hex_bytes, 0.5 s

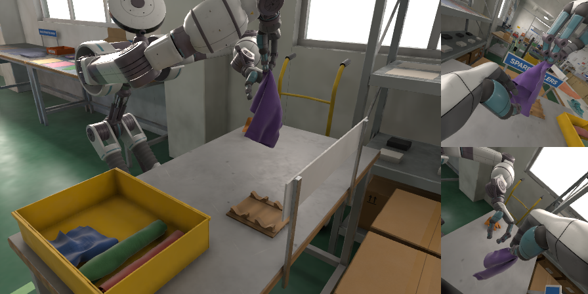R 160 211 1137, 0 100 0, 40 0 92, 0, tips 18 49 153, 26 62 154, 5 62 154. L 142 345 1220, -29 51 -81, -94 0 33, 24, tips 21 -35 153, 30 -80 154, 6 -80 154. Base. Camera 1465, 0 42 91, 100 -1 0

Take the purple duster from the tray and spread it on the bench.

800800800800800800FFF80080080080080080080080080084183285482081F7EBCBB800800800800800800800800800800800800
